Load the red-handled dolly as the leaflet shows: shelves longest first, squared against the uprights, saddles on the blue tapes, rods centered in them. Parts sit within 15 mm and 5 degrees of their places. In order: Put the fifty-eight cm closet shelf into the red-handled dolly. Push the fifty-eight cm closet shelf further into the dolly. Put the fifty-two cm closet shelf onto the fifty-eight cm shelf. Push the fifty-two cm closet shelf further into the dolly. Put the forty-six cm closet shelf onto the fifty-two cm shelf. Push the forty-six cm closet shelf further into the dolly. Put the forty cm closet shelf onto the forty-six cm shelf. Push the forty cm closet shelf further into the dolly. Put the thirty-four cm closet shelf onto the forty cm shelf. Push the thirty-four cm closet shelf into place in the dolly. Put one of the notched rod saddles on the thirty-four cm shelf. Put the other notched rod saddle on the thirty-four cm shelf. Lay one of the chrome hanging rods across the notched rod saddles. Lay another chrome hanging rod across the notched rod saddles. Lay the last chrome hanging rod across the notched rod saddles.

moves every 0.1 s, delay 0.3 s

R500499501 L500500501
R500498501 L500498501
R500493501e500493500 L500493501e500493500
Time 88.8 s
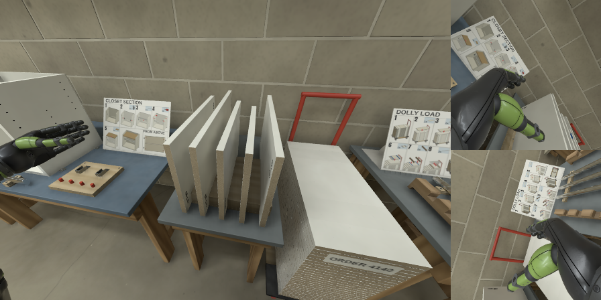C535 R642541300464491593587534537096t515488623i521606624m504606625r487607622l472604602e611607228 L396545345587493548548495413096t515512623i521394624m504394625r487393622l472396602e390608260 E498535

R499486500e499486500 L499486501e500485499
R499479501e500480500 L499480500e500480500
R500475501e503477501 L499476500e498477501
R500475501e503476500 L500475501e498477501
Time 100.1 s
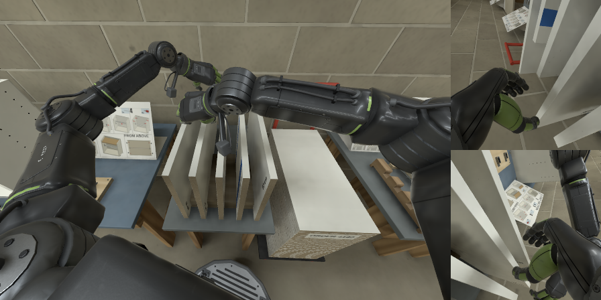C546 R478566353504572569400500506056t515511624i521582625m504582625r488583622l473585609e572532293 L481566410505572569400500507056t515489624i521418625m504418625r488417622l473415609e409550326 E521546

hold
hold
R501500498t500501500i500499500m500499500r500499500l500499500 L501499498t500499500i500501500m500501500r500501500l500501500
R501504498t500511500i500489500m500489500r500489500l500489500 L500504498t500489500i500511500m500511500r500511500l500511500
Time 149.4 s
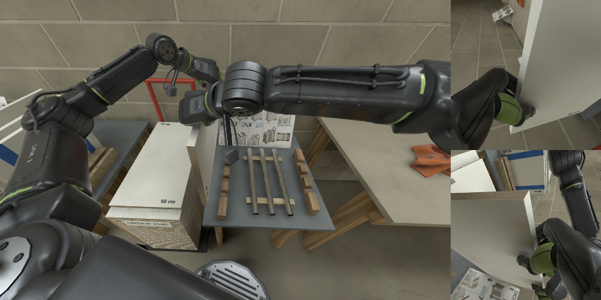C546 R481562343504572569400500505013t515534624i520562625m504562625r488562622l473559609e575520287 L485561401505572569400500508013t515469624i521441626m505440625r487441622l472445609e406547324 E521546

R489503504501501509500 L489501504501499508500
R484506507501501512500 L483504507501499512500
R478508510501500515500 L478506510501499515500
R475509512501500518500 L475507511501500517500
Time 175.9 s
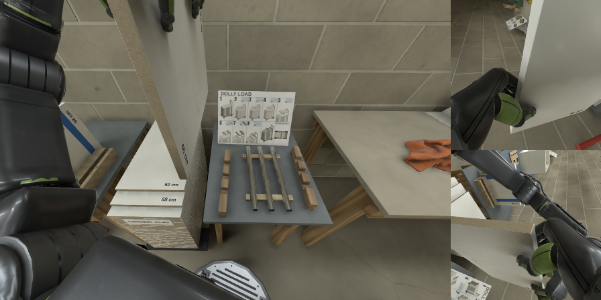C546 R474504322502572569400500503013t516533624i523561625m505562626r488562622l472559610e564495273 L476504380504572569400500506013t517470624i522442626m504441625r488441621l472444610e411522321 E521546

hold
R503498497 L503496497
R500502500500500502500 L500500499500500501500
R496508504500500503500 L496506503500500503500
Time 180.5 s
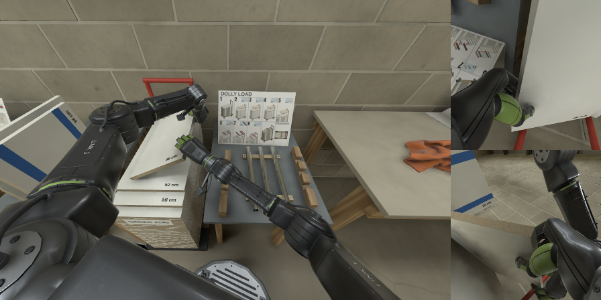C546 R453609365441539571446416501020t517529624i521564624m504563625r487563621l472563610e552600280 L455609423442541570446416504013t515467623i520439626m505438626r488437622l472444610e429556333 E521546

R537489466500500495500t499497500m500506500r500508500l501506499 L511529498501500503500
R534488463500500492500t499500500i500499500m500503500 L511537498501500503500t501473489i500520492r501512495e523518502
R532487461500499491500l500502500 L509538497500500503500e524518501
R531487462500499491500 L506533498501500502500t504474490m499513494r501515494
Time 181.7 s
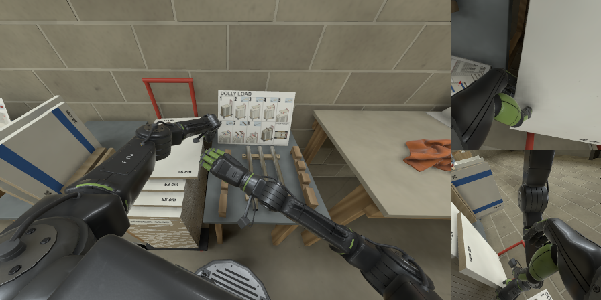C546 R485601335450550571431428502056t515511624i521582625m504582625r487583622l473585609e590604261 L462639423437533570456410503013t509467623i522441626m504436627r488430624l472444610e447572334 E521546

hold
Lt513474490m501516492r500517493
R500499500
Lt514474490
hold
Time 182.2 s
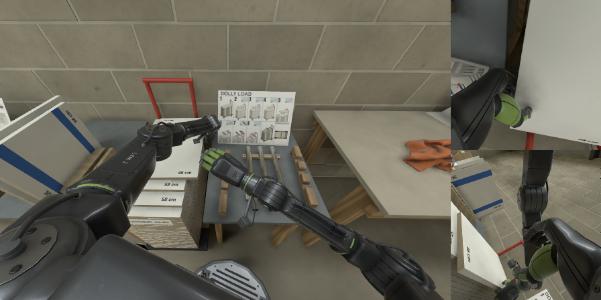C546 R485601335450550571431428502056t515511624i521582625m504582625r487583622l473585609e590604261 L462639423436532570457410503013t510467623i522441626m504436627r489431623l472444610e447572334 E521546

R500499499 Lt515474490r500517492
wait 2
L500499499t508487497i498510497m500508497r500508498
Lt499500500i499500500m500501500r500500501
L501499499500501496500t500502500i500498500m500498500r500498500l500498500
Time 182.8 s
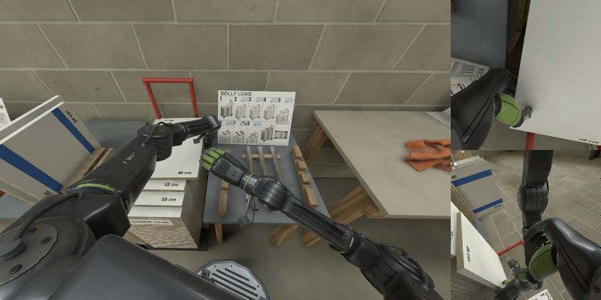C546 R485601336450550571431428502056t515511624i521582625m504582625r487583622l473585609e590604262 L462639423436532570457410503013t510467623i522441626m505436627r489430623l472444610e447572334 E521546

L501498499500501495500t500504500i501497499m500496499r500497499l500495500
L502497499t502511501i501489499m500492499r500496499l499486500
L503497497500500497500t504516501i500485498m500490498r499495498l500485500
L504498491500500497500t504510501i499486499m499492498r499494498l500489500
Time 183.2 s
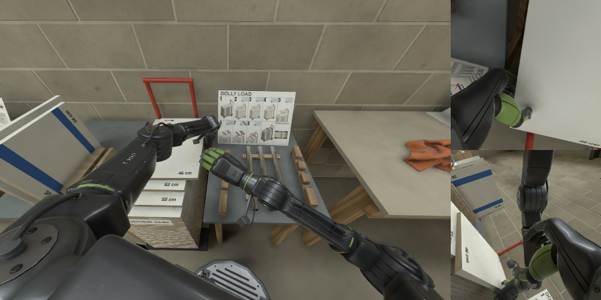C546 R485601336450550571431428502056t515511624i521582625m504582625r487583622l473585609e590604262 L462640424438534570455411503019t510469623i522437626m505432627r489426623l472442610e447572334 E521546

L503499485499500496500t503504501i499495500m499498499r498495498l501491499
L503498478499500493500i499501501r499501500
L505497474499498491500t501499500m500502500r500506500
L506495479498496488500i500502500
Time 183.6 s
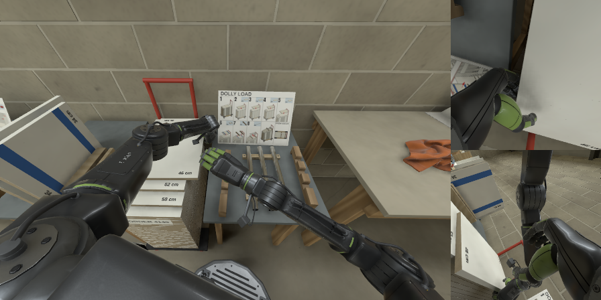C546 R485601336450550571431428502056t515511624i521582625m504582625r487583622l473585609e590604262 L463640421439537570451413503044t514482624i522422625m504423625r488419621l472427610e442571334 E521546

L507494487497495485500m500501500
L508493492497495483500
L508491492497496484500e485495497
L507488487498498488500
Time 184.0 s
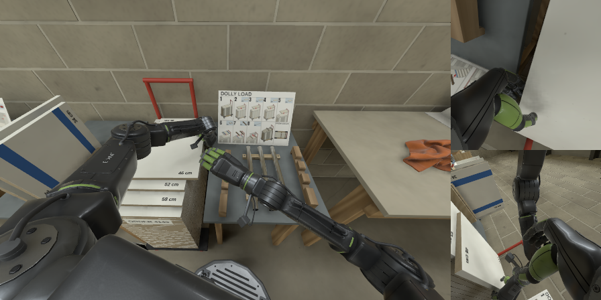C546 R485601336450550571431428501056t515511624i521582625m504582625r487583622l473585609e590604262 L466638413444550567435424502040t514481624i521425626m504425625r488425621l473423609e430569333 E521546

L505487480498499492500
L502490468499499496500
L500494459
L498498453
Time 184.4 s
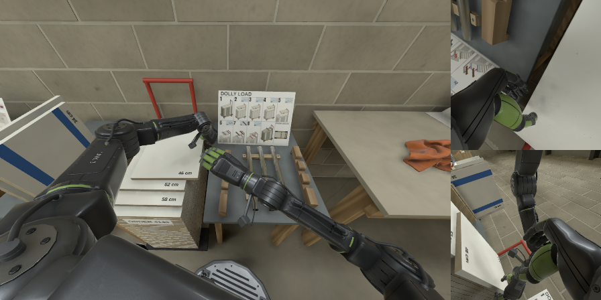C546 R485601336450550571431428502056t515511624i521582625m504582625r487583622l473585609e590604262 L469635407452562562422437502040t514481624i521425625m504425625r488425621l473423609e422567331 E521546

L497499454
L492499467
L487500483
R500497500500498498500 L483500496
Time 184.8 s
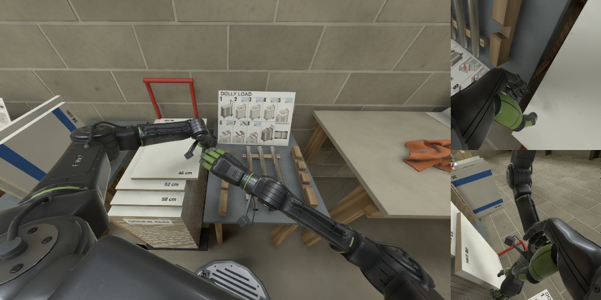C546 R485601336450550571431428501056t515511624i521582625m504582625r487583622l473585609e590604262 L469633389453562562421438502040t514481624i521425625m504425625r488425621l473423609e411566326 E521546

R499496502501496497500 L480499503
R500492504501494495500 L477500506i500504500
R501489505500493493500 L477500508i500505500
R504485505500494492500 L480500509i500506500e494493497
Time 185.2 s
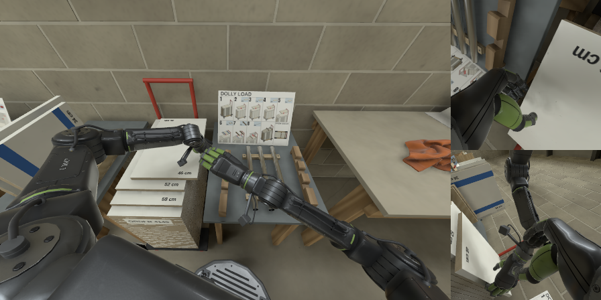C546 R485600337449550570429430499056t515511624i521582625m504582625r487583622l473585609e591600266 L462633385453563563421439502042t514481624i521422626m504425625r488425621l473423609e404565322 E521546

R506483503500495491500 L482500510500500501500e496495498
R506481499499496490500 L484499510i500506499
R506480497498497490500 L486499508
R504479495498498490500 L492496504i500506499
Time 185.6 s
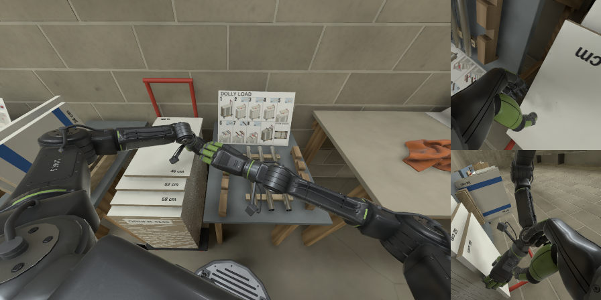C546 R486596339449555566423437493056t515511624i521582625m504582625r487583622l473585609e596586274 L456634388453563562421439503041t514481624i521423626m504425625r488425621l473423609e402564321 E521546

R502479494499499489500 L498492501
R500479493499500489500 L506481498501500499500i500506500
R500479492499501489500 L513470496501500496500i500506500
R498479491499501490500 L518459494501501491500i500501500
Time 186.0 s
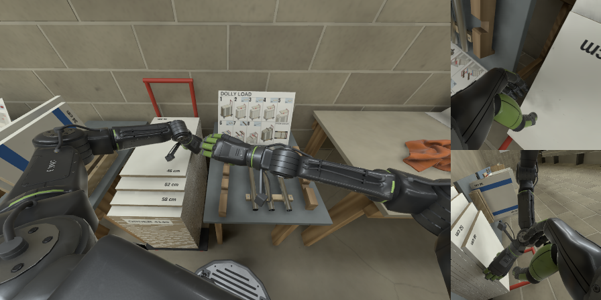C546 R489587337457565562413451491056t515511624i521582625m504582625r487583622l473585609e600558281 L452633390453563562421438503040t514481624i521425625m504425625r488425621l473423609e400563319 E521546

R495479491499502490500 L519452493501501488500i500497500
R493479492500503490500 L520448494502502486500i500496500
R492480492501503490500 L520448495502502485500
R490481491502503490500 L520448495502502485500e493487495
